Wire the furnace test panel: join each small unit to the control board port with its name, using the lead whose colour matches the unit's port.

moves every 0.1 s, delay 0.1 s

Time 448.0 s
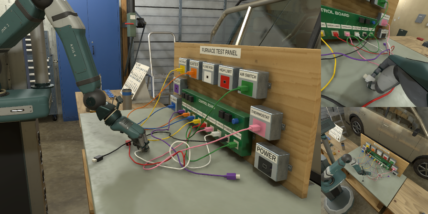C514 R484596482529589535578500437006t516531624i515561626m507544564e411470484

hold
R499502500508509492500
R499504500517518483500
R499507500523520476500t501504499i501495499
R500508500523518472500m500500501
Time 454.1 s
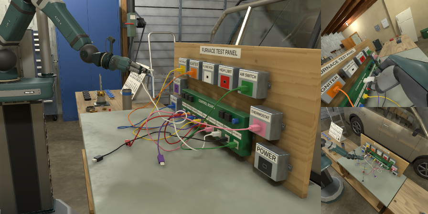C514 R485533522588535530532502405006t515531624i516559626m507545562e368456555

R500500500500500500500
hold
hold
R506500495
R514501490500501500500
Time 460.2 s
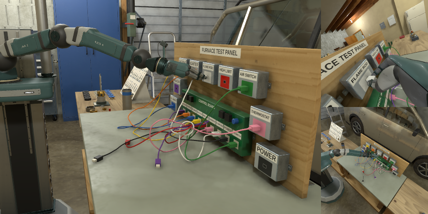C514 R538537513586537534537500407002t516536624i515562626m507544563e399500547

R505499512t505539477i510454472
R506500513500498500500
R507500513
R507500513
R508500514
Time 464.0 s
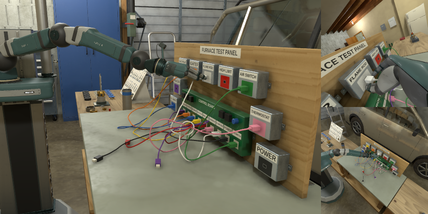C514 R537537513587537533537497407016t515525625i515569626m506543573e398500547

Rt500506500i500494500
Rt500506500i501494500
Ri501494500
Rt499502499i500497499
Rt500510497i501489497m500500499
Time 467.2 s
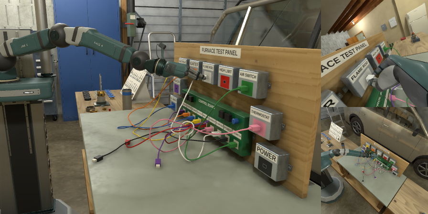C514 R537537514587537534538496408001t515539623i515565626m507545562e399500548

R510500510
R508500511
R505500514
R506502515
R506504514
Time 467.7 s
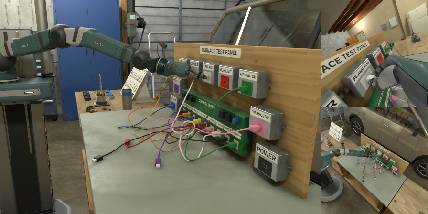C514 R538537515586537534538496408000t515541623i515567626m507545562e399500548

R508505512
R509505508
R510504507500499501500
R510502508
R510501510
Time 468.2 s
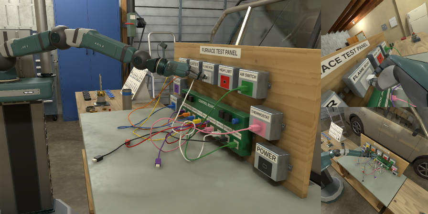C514 R538537514586537534538496408000t515540623i515566626m507545562e399502548

R509501514500498500500
R507501513
R506501509500499500500
R504502505
R502502501500500500500
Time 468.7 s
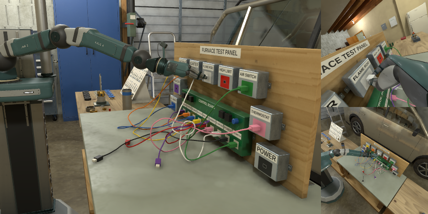C514 R538537514586537534538497408000t515540623i515566626m507545562e399501548

R502502500
hold
R502502502
R502502501500500500500
hold
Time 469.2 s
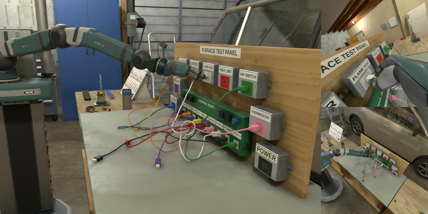C514 R538537514586537534538497408000t515540623i515566626m507545562e399501548

Rt505534480i509456476m500500501
Rt502516492i505472489m500498503
R501500501t500494500i501494498m500499507
R499498501t500487501i500503499m500499510
R493493502t500487501i500505500
R486487501t500489501i500505500
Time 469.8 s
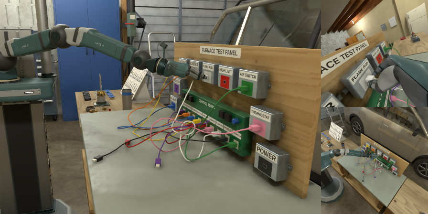C514 R538537514586537534538497407008t515531624i515566625m507543570e398498548

R476483498500501500500t500494500i500505500
R465484496500502500500t500498500i500503500m500501502
R456487494498502501500i500501500
R449492492496502503500i500499500
R447498493489500506500t500501500
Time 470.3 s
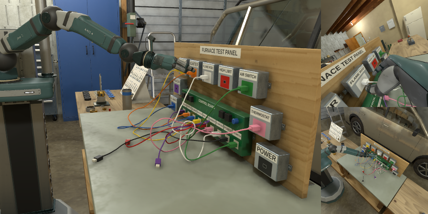C514 R521529512587538531535495406020t515523624i515571625m507544574e386476548

R447503499480496511500
R450508506471491517500
R453510512464487521500
R455512516459483524500
R455514518457480525500
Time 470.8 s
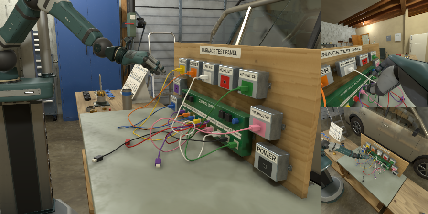C514 R494533513570569516552465422018t515524624i515570625m507544575e371459552

R455515519457478525500
R455515520458477524500
R457515519461476523500
R461515517464477521500
R469512513472481516500
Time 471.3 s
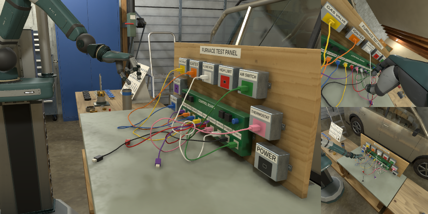C514 R469542520538589475589458483018t515524624i515570625m507544575e358450558

R479509509481487511500
R488505505489492507500
R495502503
R498501501498499501500
hold
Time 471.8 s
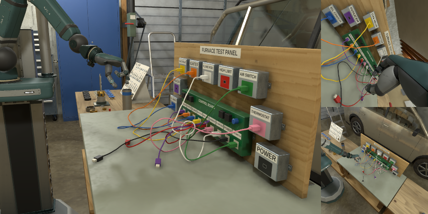C514 R461545523531585458595470509018t515524624i515570625m507544575e355448560

R499500500500500501500
hold
R500500500500500500500
hold
R500500500
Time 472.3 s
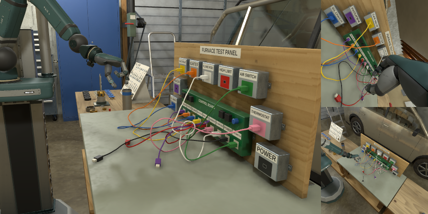C514 R460545523531585458595470509018t515524624i515570625m507544575e355448560

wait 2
B502500500
B507500500
B515500500
B523500500
B531500500
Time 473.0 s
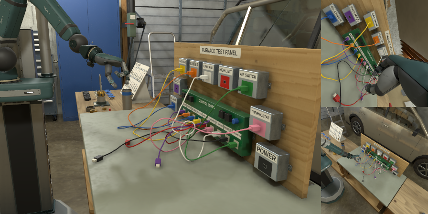C514 R462545519531585458595470509018t515524624i515570625m507544575e357448555

B539500500
B546500499
B552500499
B557500500
B562500500
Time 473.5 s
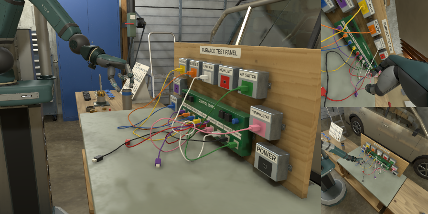C514 R469545497531585458595470509018t515524624i515570625m507544575e364448531

B566500500
B569500500
B571500500
B573500500
B574500500
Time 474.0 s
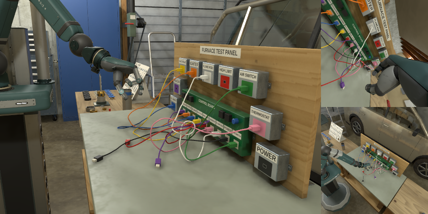C514 R479545467531585458595470509018t515524624i515570625m507544575e373448504

B574500500
B572500499
B570500499
B567500500
B563500500
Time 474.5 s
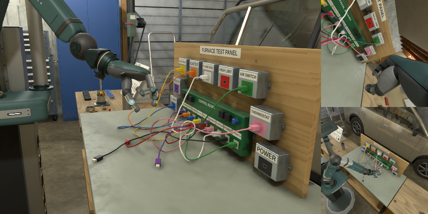C514 R492545427531585458595470509018t515524624i515570625m507544575e387448461

B558500500
B552500500
B546500500
B539500500
B533500500
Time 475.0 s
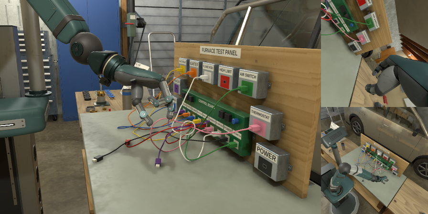C514 R500545400531585458595470509018t515524624i515570625m507544575e395448436

B525500500
B517500500
B508500500
hold
hold
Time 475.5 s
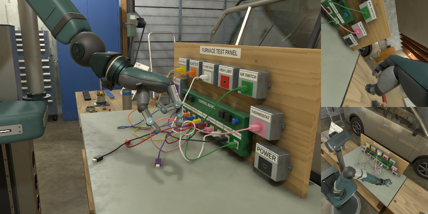C514 R504545391531585458595470509018t515524624i515570625m507544575e398448428

hold
hold
R499503504497496505500
R497507511493491511500
R496512519487483519500
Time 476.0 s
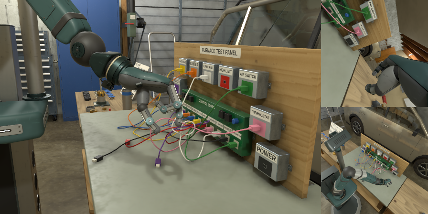C514 R503545391530585457596473511018t515524624i515570625m507544575e398448428

R494517526482475525500
R492521531480468530500
R490523534480462532500
R489523535481458532500
R488524534483455531500
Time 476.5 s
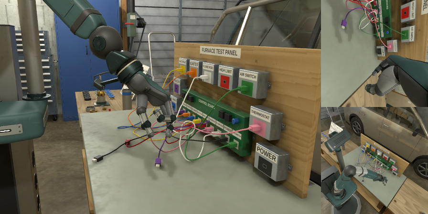C514 R498556406517578439573532561018t515524624i515570625m507544575e404450432

R488523534486454530500
R488523534489452529500
R488523533492451529500
R488523531496451528500
R488522530499451527500
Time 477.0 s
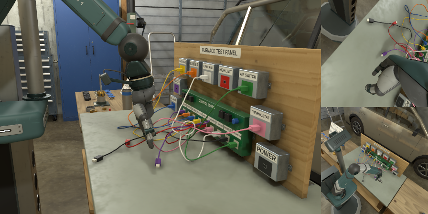C514 R492568423529576443481564575018t515524624i515570625m507544575e416458437

R489522530503452527500
R492521530505455526500
R495520530508460525500
R499519530508467523500
R502517531507473521500
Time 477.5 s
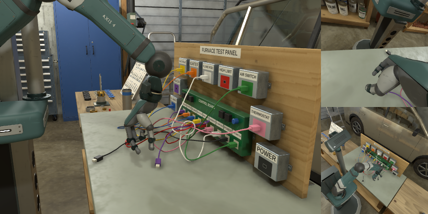C514 R488578438527592471414536536018t515524624i515570625m507544575e428469443

R505515530506479518500
R505513527505484516500
R504509518503489511500
R502506510502494506500
R501502505501497503500
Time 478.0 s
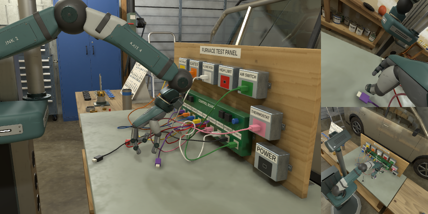C514 R489586454503599487400503503018t515524624i515570625m507544575e440490452

R501501503
R501501501500499501500
R500501500
hold
hold
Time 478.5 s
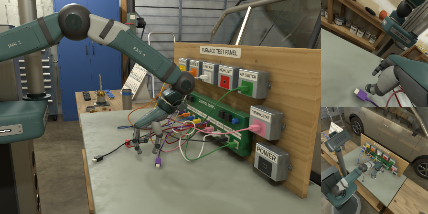C514 R489587455501599487400501500018t515524624i515570625m507544575e441492453

hold
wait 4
R506503501
R513506503
R519510505
R520513505
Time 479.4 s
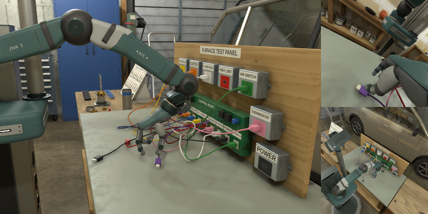C514 R494589456500599487400501500018t515524624i515570625m507544575e444498453

R514514504
R506514503
R501511502
R500508501501499499500
hold
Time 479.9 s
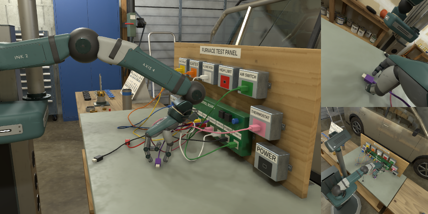C514 R498596458501599487400501500018t515524624i515570625m507544575e446507454

R499501500500500500500
hold
R500500500
Rt500504500i500495500
hold
Rt500504500i500495500
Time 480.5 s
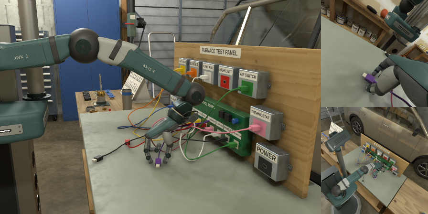C514 R498596458501599487400501500016t515525624i515568625m507544575e446507454

Rt500504500i500495500
Rt500504500i500495500
Rt500504500i500495500
Rt500504500i501495500
Rt500500499i500499500
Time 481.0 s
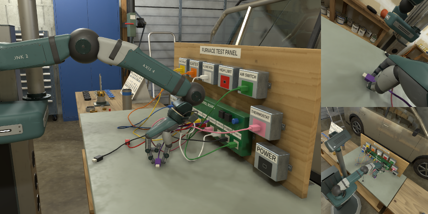C514 R498596458501599487400501500007t515531624i515562626m507544575e446507454

Rt500505498i501493498m500500499
Rt501511497i502488496m500500497
Rt501516495i502485494
Rm500500497
Ri502486495m500500497
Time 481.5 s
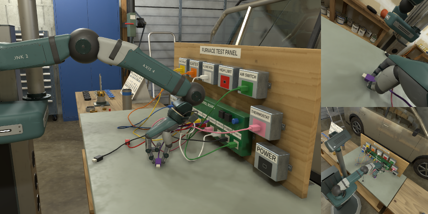C514 R498596458501599487400501500005t515532624i516559625m507544572e446507454

Rm500500497
Rt502515496m500500497
Rm500500497
R499497498
R498494495500501500500m500500497
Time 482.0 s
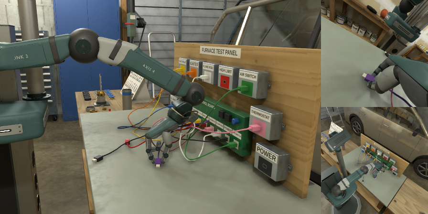C514 R498596458501599487400501500005t515532624i516560625m507544567e446507454

R496490489499504498500
R494486483497508495500i503485495m500500497
R491479478495513492500
R489476475493518489500
R490473476490524486500m500501498
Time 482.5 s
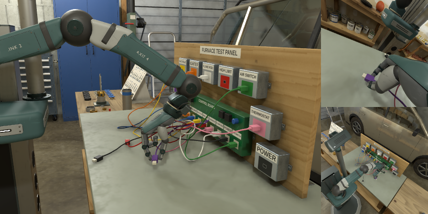C514 R495587448509598480402513517005t515532624i517560625m507544564e441490449

R492470480488530483500
R495468486487536481500
R498467491487541480500
R502465494489544480500
R505464496492545480500
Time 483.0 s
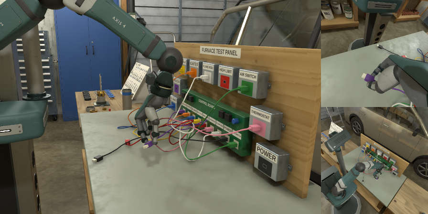C514 R493570440516585449443550565005t515532624i517560625m507545562e427468444

R509463498496546479500
R512461500499547479500
R515460502502547480500
R517460504506546481500
R517463504508543482500t503514495
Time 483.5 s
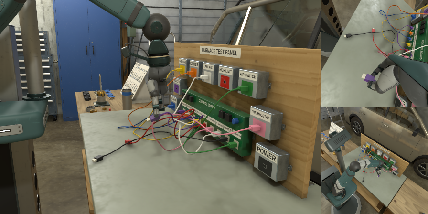C514 R498552440500581441520558579005t515533624i517560626m507545562e416458443

R515467503509537485500
R511476502508527489500
R507484501506517492500
R503493501503508496500t504514496
hold
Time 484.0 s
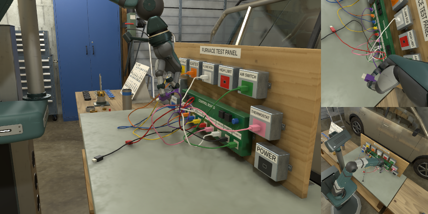C514 R504539441491589455568539562005t515533624i517560626m507545562e408452442

R500500500
hold
hold
hold
hold
B496500500
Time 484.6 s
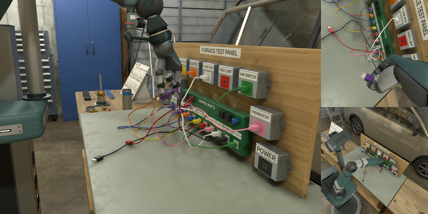C514 R504539441491589455568539562005t516533624i517560626m507545562e408452442

B488500500
B479500500
B471500500
B463500500
B455500500
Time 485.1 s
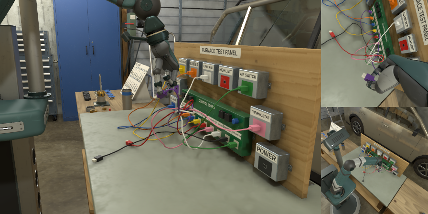C514 R501539450491589455568539562005t516533624i517560626m507545562e404452453

B448500500
B442500500
B438500500
B434500500
B430500500
